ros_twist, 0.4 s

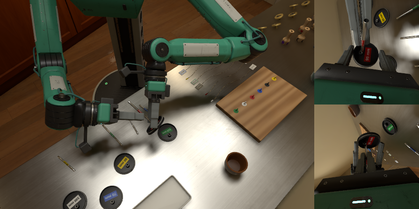R 615 195 149, -23 91 -35, -35 -41 -84, 5. L 611 233 120, 77 2 -64, -62 -20 -76, 66. Camera 927 276 696, -55 -5 -83, -9 100 0

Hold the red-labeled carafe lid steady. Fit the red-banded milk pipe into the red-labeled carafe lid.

right_twist: {linear: {x: 0.001, y: 0.004, z: -0.003}, angular: {x: 0.01, y: 0.00, z: -0.02}}
right_gripper: {position: 0.000}
left_twist: {linear: {x: 0.000, y: 0.000, z: 0.000}, angular: {x: 0.00, y: 0.00, z: 0.00}}
left_gripper: {position: 0.056}
